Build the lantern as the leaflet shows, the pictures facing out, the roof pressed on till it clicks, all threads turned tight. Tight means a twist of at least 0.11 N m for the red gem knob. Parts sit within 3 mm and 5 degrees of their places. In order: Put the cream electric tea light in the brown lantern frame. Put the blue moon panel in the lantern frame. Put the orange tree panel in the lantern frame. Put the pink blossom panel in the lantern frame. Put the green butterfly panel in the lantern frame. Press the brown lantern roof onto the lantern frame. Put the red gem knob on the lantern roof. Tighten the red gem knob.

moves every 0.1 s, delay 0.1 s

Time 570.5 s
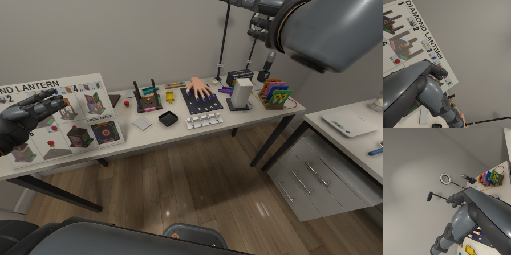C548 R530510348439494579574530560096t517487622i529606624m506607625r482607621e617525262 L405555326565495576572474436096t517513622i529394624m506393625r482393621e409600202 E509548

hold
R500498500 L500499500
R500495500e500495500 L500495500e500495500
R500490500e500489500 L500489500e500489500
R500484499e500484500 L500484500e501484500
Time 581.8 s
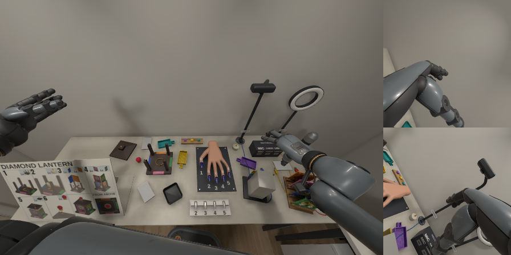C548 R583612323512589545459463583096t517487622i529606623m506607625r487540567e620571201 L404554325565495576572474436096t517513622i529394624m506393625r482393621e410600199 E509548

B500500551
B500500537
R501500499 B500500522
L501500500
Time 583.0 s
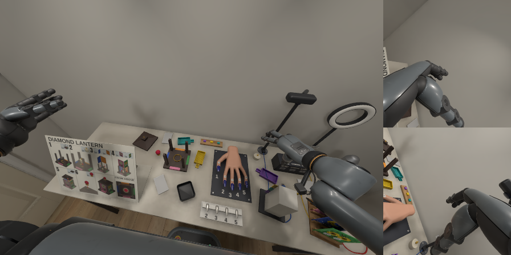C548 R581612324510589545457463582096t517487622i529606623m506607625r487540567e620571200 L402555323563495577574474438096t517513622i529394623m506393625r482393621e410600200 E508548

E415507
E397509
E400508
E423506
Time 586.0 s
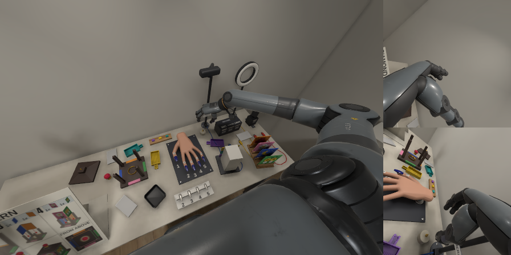C551 R518645380486598511402485513054t517511624i527582625m506582624r487540566e597570309 L368554260515495599595474485096t517513622i529394623m506393625r482393621e439599159 E477551

R499537508498496498500
R499529506499497498500
R500516503
hold
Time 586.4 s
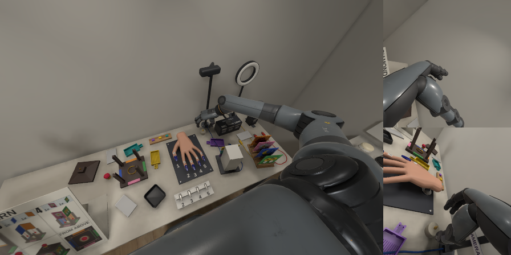C551 R518658383488599508401488508054t517511624i527582625m506582624r487540566e590577311 L368553260515495599595474485096t517513622i529394623m506393625r482393621e439599158 E477551

hold
hold
hold
hold
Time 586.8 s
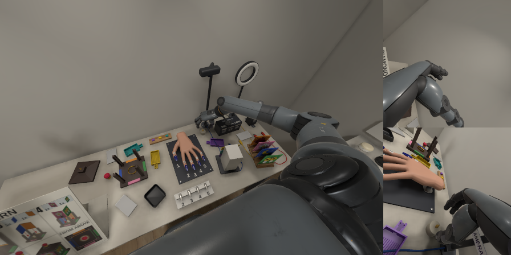C551 R518659383488599508401488508054t517511624i527582625m506582624r487540566e590577312 L368553260515495599595474485096t517513622i529394623m506393625r482393621e439599158 E477551

R500509501
R501517502
R500519502
R500518502
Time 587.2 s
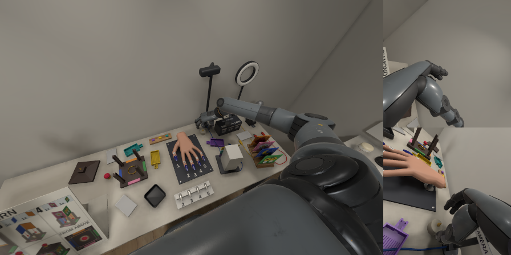C551 R518663384488599508401488508054t517511624i527582625m506582624r487540566e587580312 L368553260515495599595474485096t517513622i529394623m506393625r482393621e439599158 E477551

R500516500
R500514499
R500513500
R500513500
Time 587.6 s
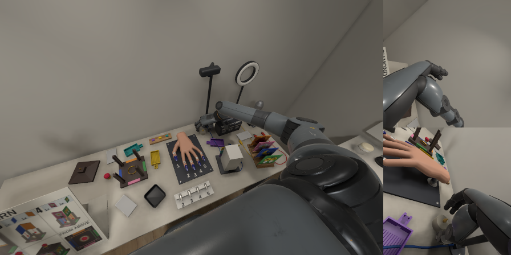C551 R518670384488599508401488508054t517511624i527582625m506582624r487540566e584584312 L368553260515495599595474485096t517513622i529394623m506393625r482393621e439599158 E477551

R500508500
hold
R501500500
hold
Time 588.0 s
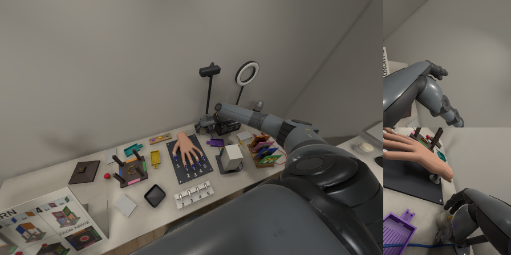C551 R518673384488599508401488508054t517511624i527582625m506582624r487540566e583585312 L368554260515495599595474485096t517513622i529394623m506393625r482393621e439599158 E477551

hold
hold
Rt500505500i500495500m500495500
hold
Rt500505500i500495500m500495500
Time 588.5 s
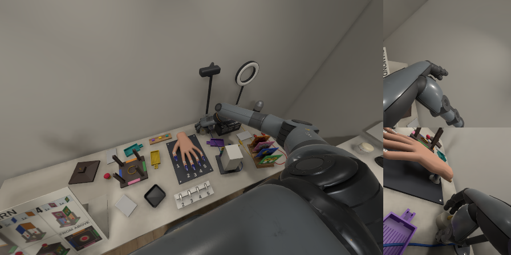C551 R518673384489599508401488508047t517515624i526578625m506578624r487540566e583585312 L368553260515495599595474485096t517513622i529394623m506393625r482393621e439599158 E477551

Rt500504500i500495500m500495500
Rt500504500i499495500m500495500
Rt500504500i499495500m500495500
Rt500504500i499495500m500495500
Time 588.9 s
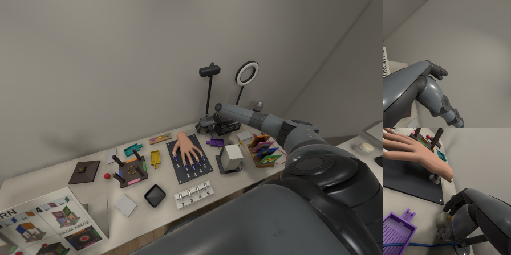C551 R518673384489599508401488508037t517519624i526572625m506573624r487540566e583585312 L368553260515495599595474485096t517513622i529394623m506393625r482393621e439599158 E477551

Rt500504500i499494500m500495500
Rt500504500i499494500m500495500
Rt500503499i500498499m500499499
Rt500509499i500497499m500497499r500501499
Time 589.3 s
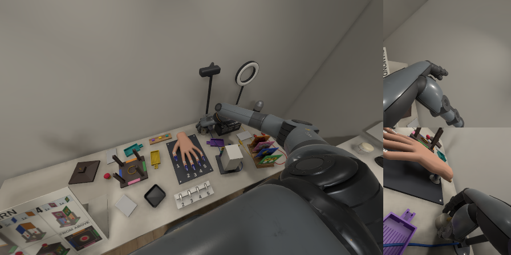C551 R518673384489599508401488508032t517520624i525568625m506569625r487540566e583585312 L368553260515495599595474485096t517513622i529394623m506393625r482393621e439599158 E477551

Rt501515497i500494498m500495498r500500497
R500494500t501516496i499493498m500494498
R499482500t501517496i499491498m500492498r500500497
R495469495500499500500r500500497e516480501
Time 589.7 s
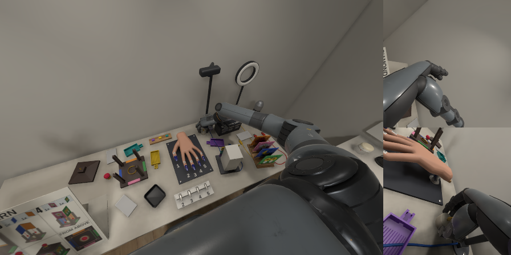C551 R518670384489599508401488508030t517523623i525569625m506569624r487540563e585584312 L368553260515495599595474485096t517513622i529394623m506393625r482393621e439599158 E477551

R489461486500498500500r500500497e520474500
R483458479500497500500t502516497r500500497e520473498
R480458475499496500500
R479458475499496500500m500492497r500501497
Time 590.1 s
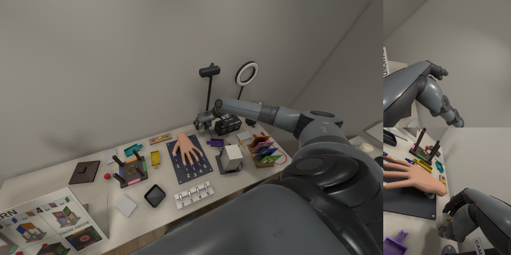C551 R511653376489599508401488504030t517522624i525568625m506569625r487540560e593573311 L368554260515495599595474485096t517513622i529394623m506393625r482393621e439599159 E477551

R479458475500496500500
R477459474500496501500
R476462472500495501500r500501499
R474469468499495500500
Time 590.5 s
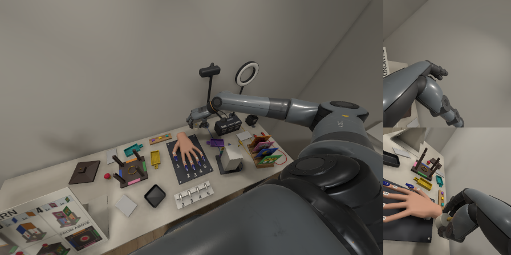C551 R502635365488599507401488498030t517522624i525568625m506569624r487541557e598564310 L368554260515495599595474485096t517513622i529394623m506393625r482393621e439599158 E477551

R471477464499494500500e500490503
R467487463500494500500e495497506
R464495463500494500500
R461499464499493501500
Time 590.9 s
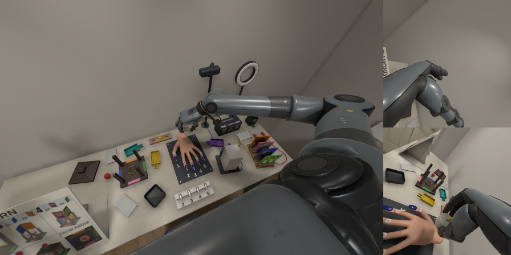C551 R488628349488599506401488489030t517522624i525568625m506569624r487542557e596563313 L368554260515495599595474485096t517513622i529394623m506393625r482393621e439599158 E477551

R459500467500493501500
R457501469500493500500
R455500471500493500500
R454500474500493501500
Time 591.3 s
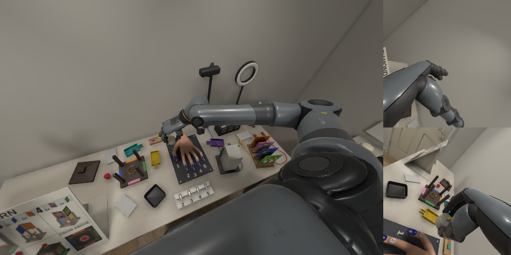C551 R470629335487599504403488479030t517522624i525568625m506569624r487542557e585572318 L368554260515495599595474485096t517513622i529394623m506393625r482393621e439599158 E477551

R453500477500493501500
R451500481500493500500
R450500484500493500500
R449500486500492501500
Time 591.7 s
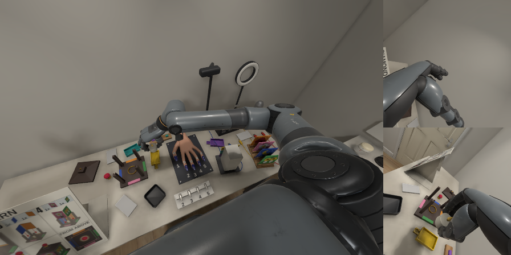C551 R449629326487599503406488469030t517522624i525568625m506569624r487542557e566579324 L368554260515495599595474485096t517513622i529394623m506393625r482393621e439599158 E477551

R449502486500492501500e449505508
R450507487500493500500e448503505
R453515489500494500500
R461521491500495501500
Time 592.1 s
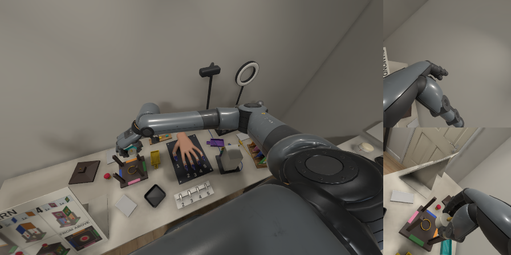C551 R428632320487599501410488458030t517522624i525568625m506569624r487542557e544581326 L368554260515495599595474485096t517513622i529394623m506393625r482393621e439599158 E477551

R472522493500496501500
R484517496
R495508499
hold
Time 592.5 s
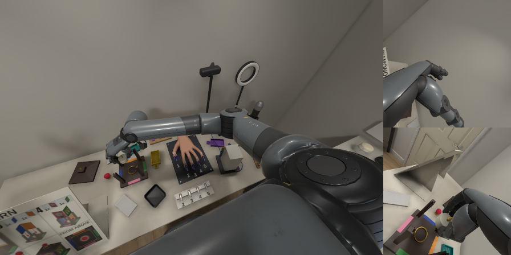C551 R419639318486599500411488455030t517522624i525568625m506569624r487542557e535584323 L368554260515495599595474485096t517513622i529394623m506393625r482393621e439599158 E477551

hold
hold
hold
R499510499
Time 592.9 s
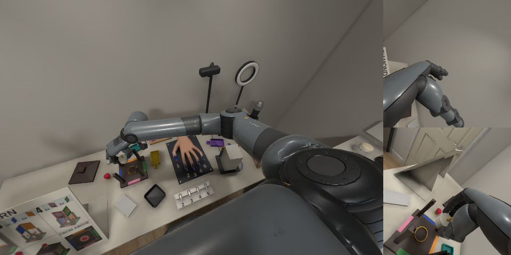C551 R419639318486599500411488455030t517522624i525568625m506569624r487542557e535584323 L368554260515495599595474485096t517513622i529394623m506393625r482393621e439599158 E477551

R499521497t503517496r500501499
R499528498
R500529499
R500531499
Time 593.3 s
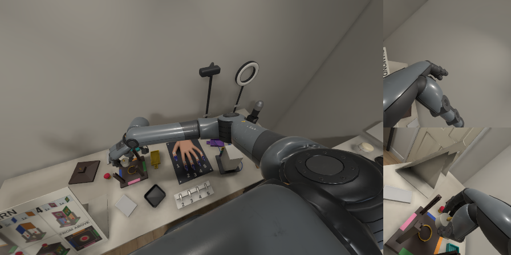C551 R419650317486599500411488455029t518522624i525568625m506568624r486543556e533588320 L368554260515495599595474485096t517513622i529394623m506393625r482393621e439599158 E477551

R500530500
R500526500
R501521500
R501517500
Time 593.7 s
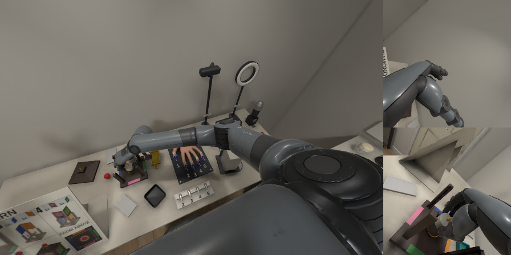C551 R419661317486599500411488455029t518522624i525568625m506568624r486543556e531592317 L368554260515495599595474485096t517513622i529394623m506393625r482393621e439599158 E477551

R500515500
R500509499
hold
R501500500501500500500
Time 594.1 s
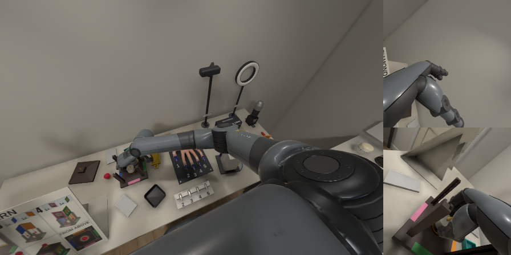C551 R419665317486599500411487455029t518522624i525568625m506568624r486543556e530593315 L368554260515495599595474485096t517513622i529394623m506393625r482393621e439599158 E477551

hold
hold
R500504501
R500508501t501517496m500493498
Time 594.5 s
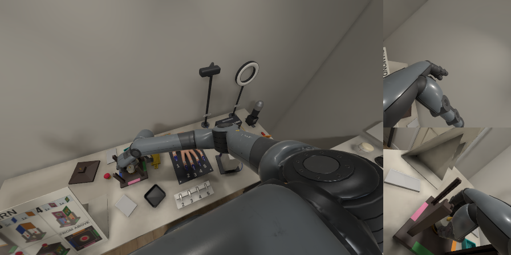C551 R419666317486599501411488455029t518522624i525568625m506568624r486543556e530594315 L368554260515495599595474485096t517513622i529394623m506393625r482393621e439599158 E477551

R499509500
R499507500
R500504500
hold
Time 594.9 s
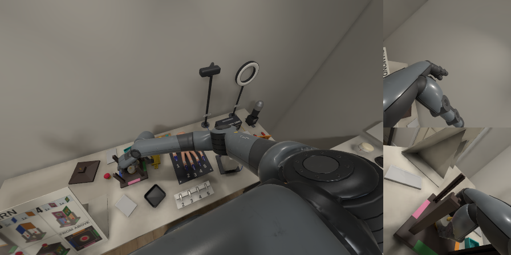C551 R419669317486599501411488455029t517522624i525568625m506569624r486543556e528594314 L368554260515495599595474485096t517513622i529394623m506393625r482393621e439599158 E477551

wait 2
Rt501508498i500496499m500496499
Rt500499500i500499500m500499500
Ri500501500m500501500
Rt500499500i500502500m500502500
Rt500499500i500502500m500502500
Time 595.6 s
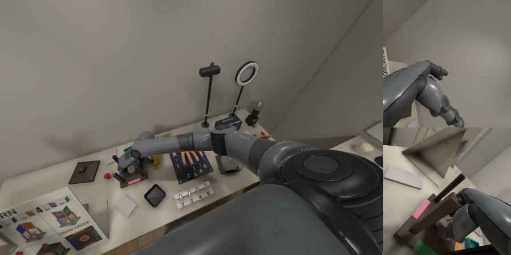C551 R419669317486599501411488455033t517520624i526570625m506570625r486543556e528595314 L368554260515495599595474485096t517513622i529394623m506393625r482393621e439599158 E477551

Rt500498500i500503500m500503500
Rt500495500i501506500m500506500r500499504
R500500500t500496500m500505500r500497506
Rt500498500r500498507
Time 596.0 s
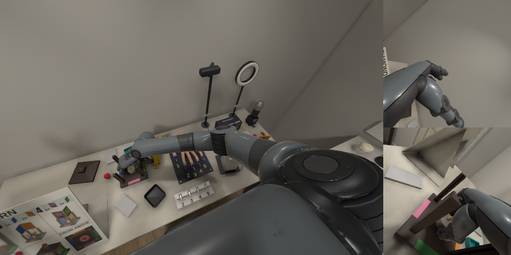C551 R419669317486599501411488455043t517517624i526576625m506576625r487541559e528595314 L368554260515495599595474485096t517513622i529394623m506393625r482393621e439599158 E477551

Rr500499506
R500493500t500501500r500500505
R500482500e505492508
R500472500e508488512
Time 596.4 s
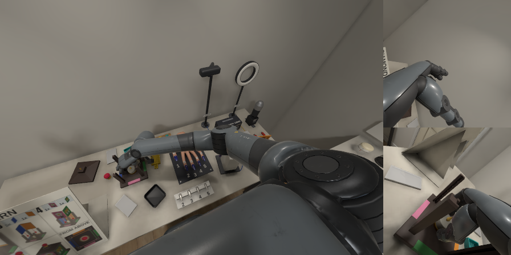C551 R419666318486599501411488455043t517517624i526577625m506577625r487540566e530593315 L368554260515495599595474485096t517513622i529394623m506393625r482393621e439599158 E477551

R500466500
R500464500
R500464501
R502463500
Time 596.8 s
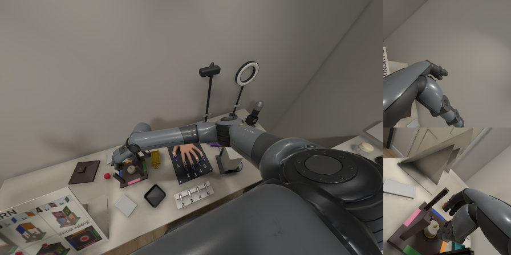C551 R419651318486599501411488455043t517517624i526577625m506577625r487540566e533588320 L368554260515495599595474485096t517513622i529394623m506393625r482393621e439599158 E477551

R504458501
R511455504501498500500
R520454507501496500500
R527454509502494501500
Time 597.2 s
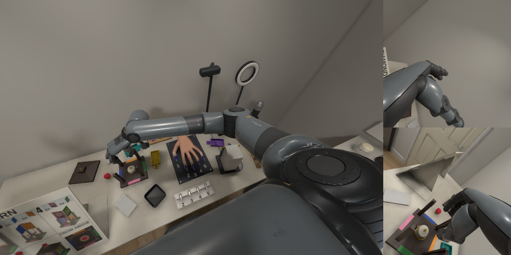C551 R424632319485599502413488453043t517517624i526577625m506577625r487540566e540581325 L368554260515495599595474485096t517513622i529394623m506393625r482393621e439599158 E477551

R529455510502494501500
R530456510502494500500e526476510
R531456510502493500500e527476508
R534460511503492500500e528478505
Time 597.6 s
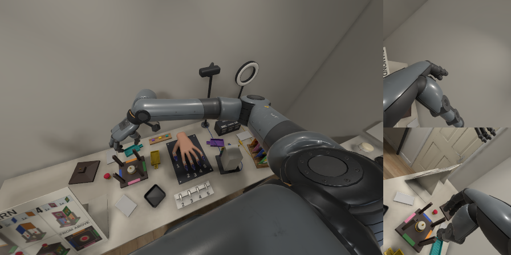C551 R437613323484599505418489444043t517517624i526577625m506577625r487540566e552572330 L368554260515495599595474485096t517513622i529394623m506393625r482393621e439599158 E477551

R539467513504492500500e531480502
R545476515505491499500
R549487516506490498500
R552494517507490498500
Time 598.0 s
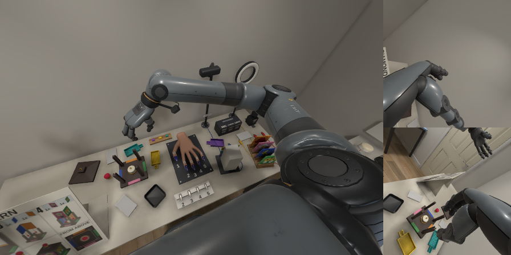C551 R455602330483598511425494434043t517517624i526577625m506577625r487540566e567565329 L368554260515495599595474485096t517513622i529394623m506393625r482393621e439599158 E477551

R553499517508490498500
R553501515508490498500
R552501514507491498500
R553501512505491497500e534483482
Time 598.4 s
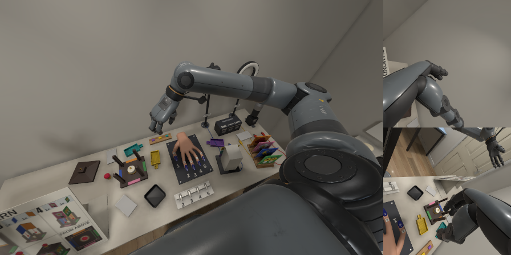C551 R477601337483596520435504424043t517517624i526577625m506577625r487540566e584560322 L368554260515495599595474485096t517513622i529394623m506393625r482393621e439599158 E477551

R554501511504490495500e533478481
R554500509503490494500
R554500507503491493500
R555501506503491493500
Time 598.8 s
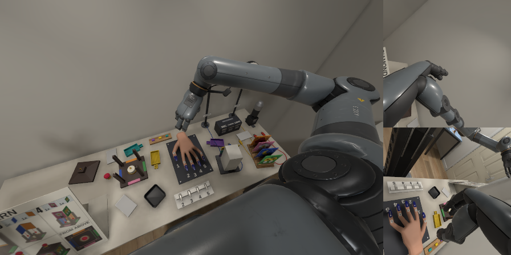C551 R501601341487596524447514416043t517517624i526577625m506577625r487540566e597550314 L368554260515495599595474485096t517513622i529394623m506393625r482393621e439599158 E477551

R555501505502491493500
R555500505501490493500
R555500504500490494500
R556501502499490495500
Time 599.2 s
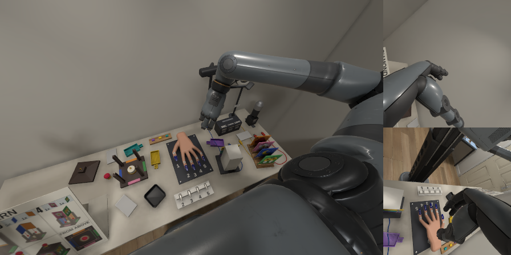C551 R524601343492596525461520410043t517517624i526577625m506577625r487540566e605539303 L368554260515495599595474485096t517513622i529394623m506393625r482393621e439599158 E477551

R556500500497490495500
R555500499494489495500
R555500498492489495500
R555500497492490495500
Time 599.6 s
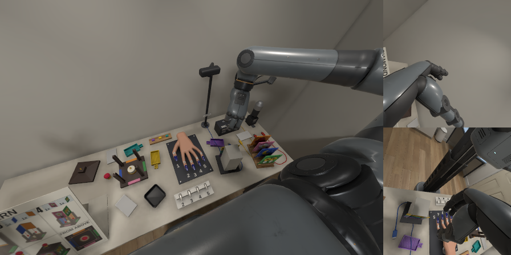C551 R548601342495598518477516404043t517517624i526577625m506577625r487540566e608529295 L368554260515495599595474485096t517513622i529394623m506393625r482393621e439599159 E477551

R555500497492490495500
R555503496492490495500
R554508496492491496500
R552516497492491496500
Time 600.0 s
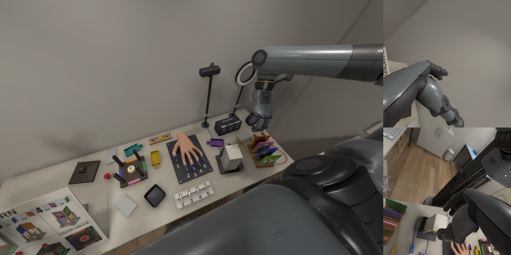C551 R571603340499600506492506401043t517517624i526577625m506577625r487540566e608523290 L368554260515495599595474485096t517513622i529394623m506393625r482393621e439599159 E477551

R547526497493492497500
R542533497494493498500
R535536498495494500500
R530537498496494500500
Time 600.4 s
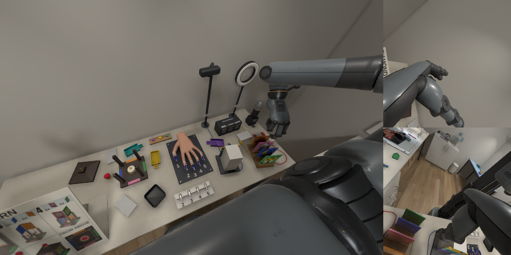C551 R589615339501600497503497400043t517517624i526577625m506577625r487540566e609527292 L368554260515495599595474485096t517513622i529394623m506393625r482393621e439599158 E477551

R527537497496495500500
R525535497497496500500
R522530498498496500500
R515520499498497500500
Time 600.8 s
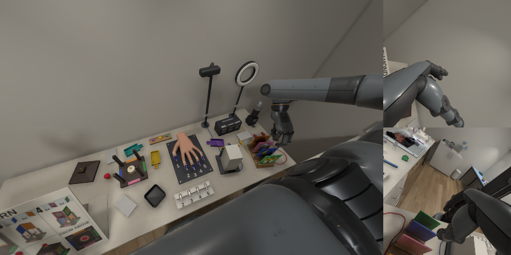C551 R600630337501600492510492401043t517517624i526577625m506577625r487540566e610536294 L368554260515495599595474485096t517513622i529394623m506393625r482393621e439599158 E477551

R506509499
hold
hold
R500499500
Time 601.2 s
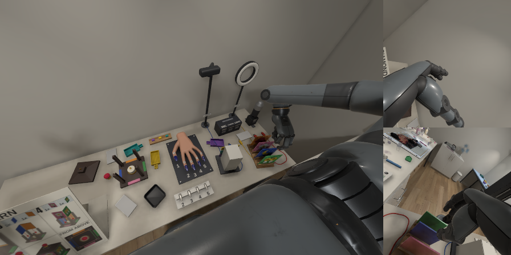C551 R601632337501600491511491401043t517517624i526577625m506577625r487540566e610538295 L368554260515495599595474485096t517513622i529394623m506393625r482393621e439599158 E477551

R500502501t500506500i499494500m500494500
R500506501t500511500i499488500m500488500
R500508501t500512500i499487500m500488500
R500508501t500510500i499494500m500494500
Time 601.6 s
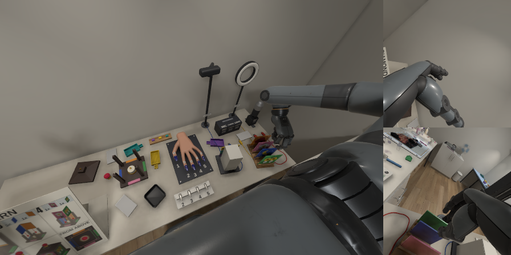C551 R601634338501600491511491401024t517526624i525567625m506567625r487540566e610540295 L368554260515495599595474485096t517513622i529394623m506393625r482393621e439599158 E477551

R500508500t500503500i500495500m500495500
R500509500t500503500
R500509501t500502499i500496499m500497499
R500509501t500501500i500499500m500499500
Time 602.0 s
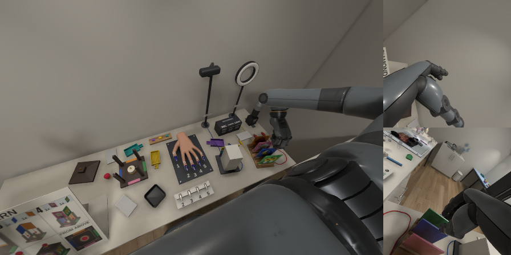C551 R601638338501600491511491401014t517531624i525562625m506562625r487540566e610543296 L368554260515495599595474485096t517513622i529394623m506393625r482393621e439599158 E477551

R500508501t500501500
R500508501
R500508500500501500500
R500508500e498502503
